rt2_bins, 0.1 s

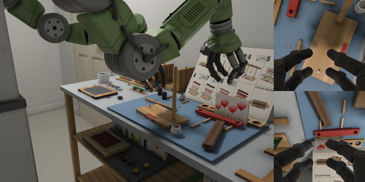R 506 -216 215, 34 -1 -94, 4 100 0, 23, tips 18 -19 147, 18 19 147, -18 19 147, -18 -19 147. L 457 55 133, 17 -30 -94, -97 -23 -10, 23, tips 18 20 147, 18 -19 147, -18 -19 147, -18 20 147. Base. Camera -145 -593 381, 58 76 -29, 79 -62 -2

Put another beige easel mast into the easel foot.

0 128 128 128 128 128 128 208 128 128 128 128 128 128 128 128 128 128 128 128 139 141 122 139 133 121 208 128 128 128 128 128 128 128 128 128 128 128 128 128 128 128
